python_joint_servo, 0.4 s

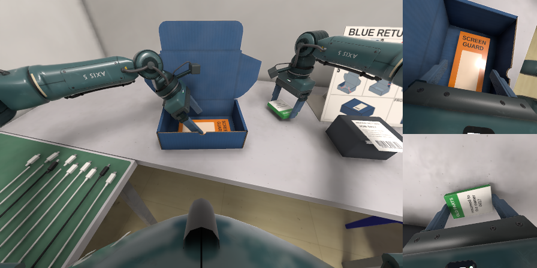R joints 102 38 -107 63 -77 86 -85, 585 -304 33, -1 0 -100, 95 31 -1, 93. L joints 93 33 -92 95 -70 60 -31, 484 10 53, 1 -56 -83, -100 -3 0, 99. Torso joints 235. Base. Head 0 45. Camera 111 0 365, 71 0 -71, 0 -100 0
right.servo_j([1.785, 0.656, -1.874, 1.092, -1.340, 1.508, -1.485])
right.gripper.move(0.093)
left.servo_j([1.629, 0.576, -1.599, 1.653, -1.225, 1.046, -0.549])
left.gripper.move(0.099)
torso.move(0.235)
base.move(0.000, 0.000, 0.000)
head.move(0.000, 0.786)

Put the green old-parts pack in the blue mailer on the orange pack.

right.servo_j([1.914, 0.672, -1.828, 1.178, -1.307, 1.644, -1.398])
right.gripper.move(0.090)
left.servo_j([1.736, 0.669, -1.537, 1.690, -1.162, 1.183, -0.513])
left.gripper.move(0.095)
base.move(0.000, 0.000, -0.001)
